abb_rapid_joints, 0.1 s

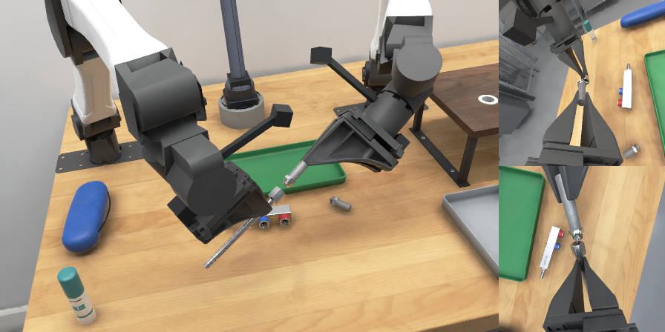R joints 22 34 70 72 66 88, 420 -39 112, -10 40 -91, 92 39 7, 8. L joints 20 -1 133 -5 52 110, 387 38 156, 40 -79 -47, -77 -2 -63, 12. Camera 910 -123 565, -79 11 -61, 19 98 -7
T_ROB_R: MoveAbsJ [21.6,33.9,70.2,72.5,65.7,88.4], vmax, fine, tool0;
T_ROB_R: g_MoveTo 8.2;
T_ROB_L: MoveAbsJ [19.6,-1.2,132.6,-5.5,52.5,110.4], vmax, fine, tool0;
T_ROB_L: g_MoveTo 11.7;

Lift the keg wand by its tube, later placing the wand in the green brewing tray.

T_ROB_R: g_MoveTo 3.7;
T_ROB_L: MoveAbsJ [19.9,-0.5,132.5,-6.3,52.5,110.9], vmax, fine, tool0;
T_ROB_L: g_MoveTo 6.8;
